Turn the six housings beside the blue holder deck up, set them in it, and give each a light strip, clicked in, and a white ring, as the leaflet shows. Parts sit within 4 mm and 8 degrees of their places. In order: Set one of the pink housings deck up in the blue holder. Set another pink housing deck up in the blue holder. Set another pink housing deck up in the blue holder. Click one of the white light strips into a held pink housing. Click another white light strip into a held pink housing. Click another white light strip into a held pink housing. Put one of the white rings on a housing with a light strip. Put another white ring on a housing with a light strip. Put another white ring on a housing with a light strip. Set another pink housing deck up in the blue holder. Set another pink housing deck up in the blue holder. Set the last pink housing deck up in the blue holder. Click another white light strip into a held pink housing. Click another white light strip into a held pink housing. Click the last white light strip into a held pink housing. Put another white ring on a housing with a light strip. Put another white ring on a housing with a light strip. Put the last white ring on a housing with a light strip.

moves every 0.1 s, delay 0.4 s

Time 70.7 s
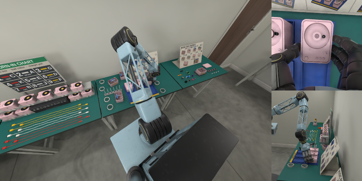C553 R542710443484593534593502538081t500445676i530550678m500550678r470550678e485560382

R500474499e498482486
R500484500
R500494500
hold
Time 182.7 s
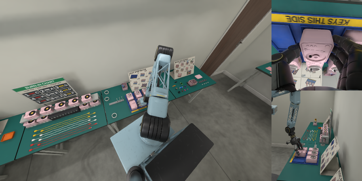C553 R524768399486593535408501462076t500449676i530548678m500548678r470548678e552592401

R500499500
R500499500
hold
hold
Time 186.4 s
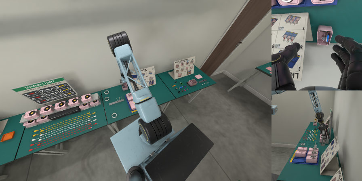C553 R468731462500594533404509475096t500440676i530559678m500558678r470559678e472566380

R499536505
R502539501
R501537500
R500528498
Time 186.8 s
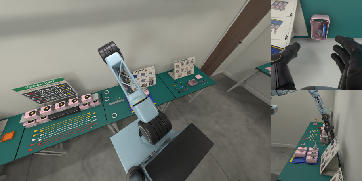C553 R459739472503594533403511477096t500440676i530559678m500558678r470559678e461580380

R500518499
hold
R501503499500500500500
hold
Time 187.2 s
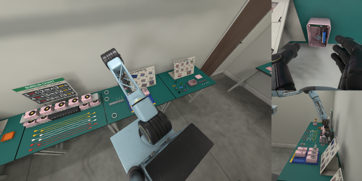C553 R459753472503594534403511477096t500440676i530559678m500558678r470559678e461590384

hold
hold
hold
R501500500
hold
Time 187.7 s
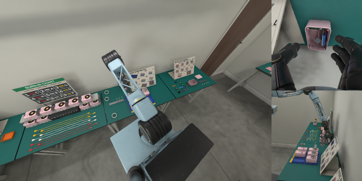C553 R459756472503594534403511477096t500440676i530559678m500558678r470559678e461594385

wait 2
R501511500
R502524499t500503500i500498500m500498500r500499500
R502532499501500500500t500507500i500495500m500495500r500495500
R500530500t500510500i500492500m500492500r500492500
R500523499t500510500i500489500m500490500r500489500
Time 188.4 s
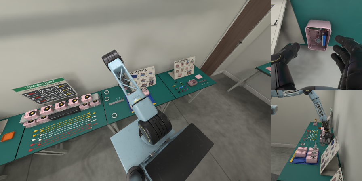C553 R459756472503594534403511477096t500440676i530559678m500558678r470559678e461594385

R500515500t500501500i500497500m500497500r500498500
R500508500t500509500i500495500m500495500r500495500
Rt500520497i500490499m500490499r500491499
Rt500528495i500486498m500486498r500486498
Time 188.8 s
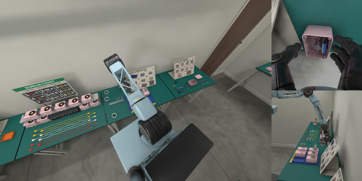C553 R460768472503594535403512477083t500446676i530553678m500553678r470553678e461605388

hold
Rt500529494i500482498m500482498r500483498
Rt500527495i500483498m500483498r500484498
R500498500t500525496i500484499m500484499r500485499
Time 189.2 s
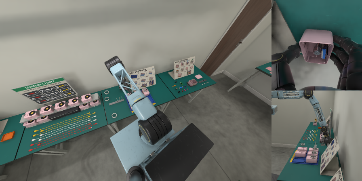C553 R460771472503594535403511477078t500449676i530550678m500550678r470550678e461607389

R500490500i500485499m500485499r500486499
R500479500t500524496
R500462500
R500449500t500523496m500486498e494459486
R500441500i500486498e494454483
R499442498e496455482
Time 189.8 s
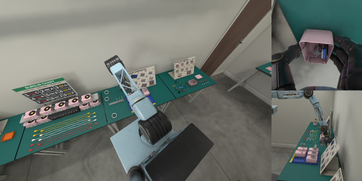C553 R460769472503594535403511477077t500449676i530550678m500550678r470550678e462606388

R501445497499502499500e497457481
R504450493498503499500e495462479
R508460485496506498500e491469478
R512472475494509498500e487477478
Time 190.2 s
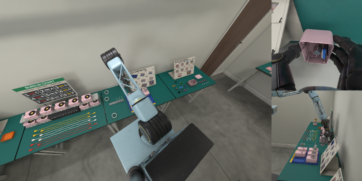C553 R460745472502593535403511477077t500449675i530550678m500549678r470549678e461584382

R518485466492513498500e485484480
R522495459491516499500e486490483
R525500457490517499500
R527501459490518499500
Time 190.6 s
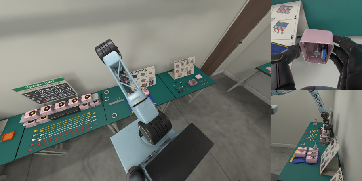C553 R462728465506595531402512484077t500449675i530549678m500549678r470549678e458570374

R527502463489518500500
R527503466489518501500
R529502471489518501500e507500506
R529501474489518502500e510501508
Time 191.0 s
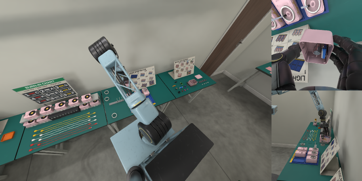C553 R472726448512598516401512506077t500449675i530549678m500549678r470549678e455566368

R529501477489518503500
R530501481490518503500
R531501486490518504500
R530501489491518505500
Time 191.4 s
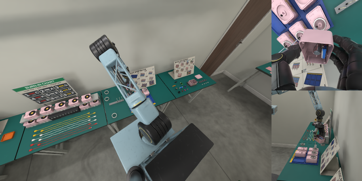C553 R482727436513599501404512526077t500449675i530549678m500549678r470549678e457565369

R531501493491518506500
R531500495491518506500
R532500497492518507500e535507522
R531501499493517507500
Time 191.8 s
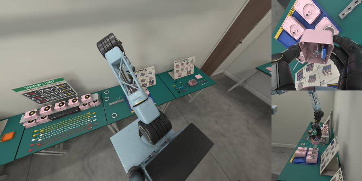C553 R494728428506599485414512549077t500449675i530549678m500549678r470549678e466565375

R532501499493517508500
R532501498493518508500
R533500499494518509500
R532500498495518509500
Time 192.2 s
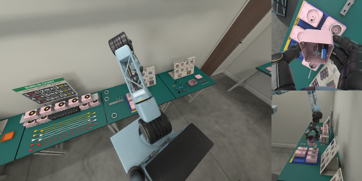C553 R508728426489596473430512570077t500449675i530549678m500549678r470549678e483567386

R532500498496518509500
R532501497496518509500e545509512
R532501497497517510500e546510510
R532501497497517510500
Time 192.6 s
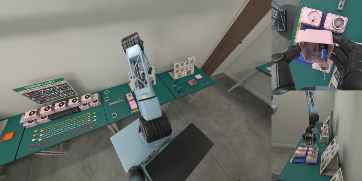C553 R521728425471591470448511585077t500449675i530549678m500549678r470549678e502570393

R532500498498518510500
R532500497499518510500
R531501496499518511500
R532501496500518511500
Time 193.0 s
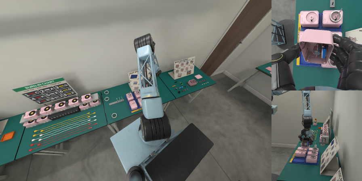C553 R534729424452584475470510595077t500449675i530549678m500549678r470549678e521573397

R532501497501518510500e548509497
R531501496501517510500e545511496
R530501496501517510500
R531501496502518510500
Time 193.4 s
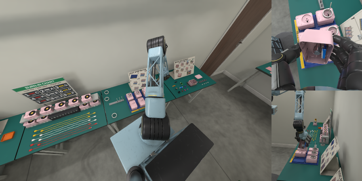C553 R546729423436576489494509599077t500449675i530549678m500549678r470549678e542577397

R532501496503518510500
R531501495504518510500
R530501495505518509500
R530500495505518509500e542512485
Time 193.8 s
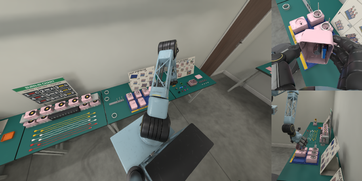C553 R559729422425566508518508598077t500449675i530549678m500549678r470549678e561581395

R530501495506518509500
R529502495506518508500
R528503495506517508500
R526505496506516507500
